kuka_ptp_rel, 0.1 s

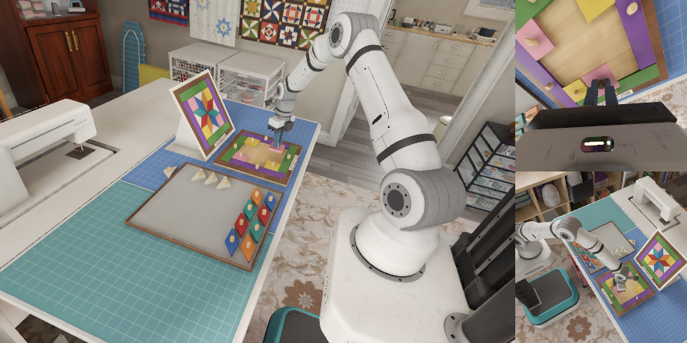R joints 54 54 83 0 43 -28, 432 -502 82, 0 0 -100, -44 -90 0, 12. Torso joints 530. Base. Camera 269 488 662, 18 -78 -59, -94 -31 12

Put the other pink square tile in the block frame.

PTP_REL {A1 0.81, A2 1.31, A3 -2.43, A4 0.00, A5 1.11, A6 -0.81}
GRIP(0.0)
